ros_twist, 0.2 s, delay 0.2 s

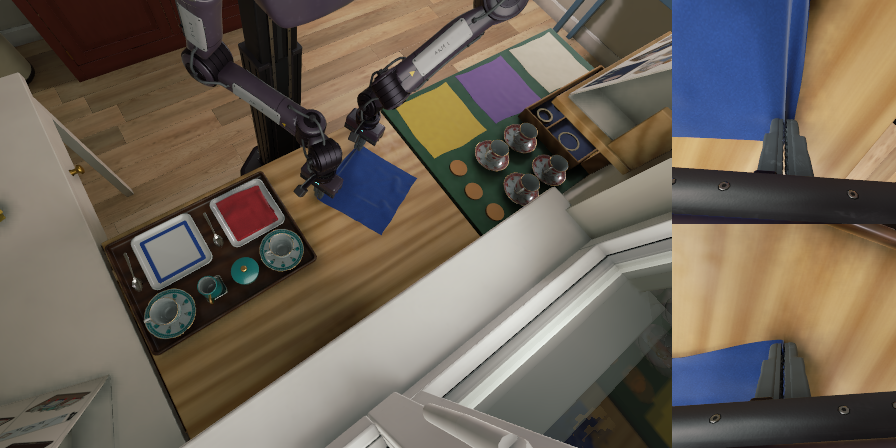R 332 -142 21, 0 0 -100, -96 -29 0, 2. L 270 66 21, 0 0 -100, -96 -29 0, 2. Base. Camera 630 -444 886, -21 30 -93, 62 78 12

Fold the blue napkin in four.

right_twist: {linear: {x: 0.004, y: 0.003, z: -0.003}, angular: {x: 0.00, y: 0.00, z: 0.00}}
right_gripper: {position: 0.000}
left_twist: {linear: {x: 0.000, y: 0.000, z: 0.000}, angular: {x: 0.00, y: 0.00, z: 0.00}}
left_gripper: {position: 0.000}
cmd_vel: {linear: {x: 0.000, y: 0.000}, angular: {z: 0.00}}
